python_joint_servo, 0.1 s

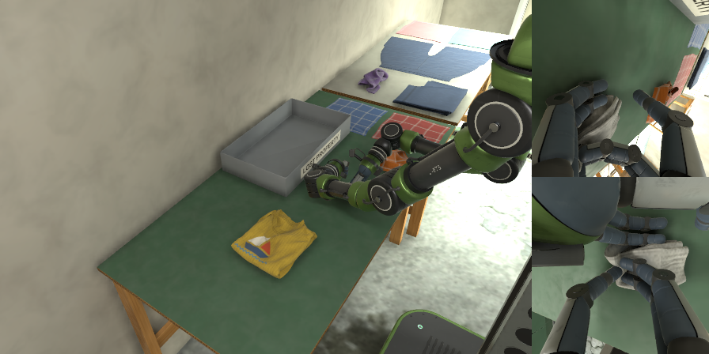R joints 3 -4 93 63 -83 69, 502 -97 50, 34 36 -87, 13 -93 -33, 0, tips 0 -6 145, 12 8 147, -12 7 147. L joints -20 28 38 91 -68 66, 564 -157 33, 2 -67 -74, -1 -74 67, 35, tips 0 27 146, 12 -26 146, -12 -25 146. Torso joints 698. Base. Camera 53 947 1004, 49 -61 -62, -80 -59 -4
right.servo_j([0.061, -0.069, 1.627, 1.099, -1.441, 1.198])
right.gripper.move(0.000)
right.move_thumb(0.000, -0.006, 0.145)
right.move_index(0.012, 0.008, 0.147)
right.move_middle(-0.012, 0.007, 0.147)
left.servo_j([-0.352, 0.493, 0.656, 1.590, -1.178, 1.147])
left.gripper.move(0.035)
left.move_thumb(0.000, 0.027, 0.146)
left.move_index(0.012, -0.026, 0.146)
left.move_middle(-0.012, -0.025, 0.146)
torso.move(0.698)
base.move(0.000, 0.000, 0.000)

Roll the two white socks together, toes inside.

right.servo_j([0.062, -0.068, 1.627, 1.099, -1.442, 1.198])
right.move_thumb(0.000, 0.006, 0.140)
right.move_index(0.012, -0.003, 0.143)
right.move_middle(-0.012, -0.001, 0.143)
left.servo_j([-0.353, 0.500, 0.637, 1.595, -1.178, 1.133])
left.gripper.move(0.036)
left.move_thumb(0.000, 0.026, 0.145)
left.move_index(0.012, -0.025, 0.147)
left.move_middle(-0.012, -0.026, 0.147)
